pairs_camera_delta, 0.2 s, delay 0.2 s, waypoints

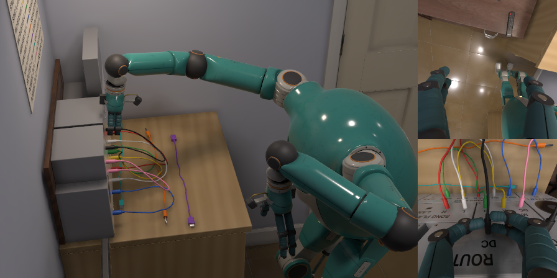R -309 -27 1901, -14 83 55, 19 56 -80, 8, tips 0 -13 130, 12 11 131, -12 13 131. L 166 229 1471, 1 81 58, -32 -55 77, 126, tips 0 75 145, 12 -74 147, -12 -74 147. Base. Camera 1305, -1 -81 -58

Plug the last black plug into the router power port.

R: position x=+0 y=+0 z=+0 grip=-8 thumb thumb_x=+0 thumb_y=+17 thumb_z=-13 index index_x=+0 index_y=-14 index_z=-8 middle middle_x=+0 middle_y=-15 middle_z=-9 | L: position x=-1 y=+0 z=+0 rotation rx=+0.0 ry=+0.1 rz=-0.1 | base forward=+0 left=+0 turn_left=+0.0
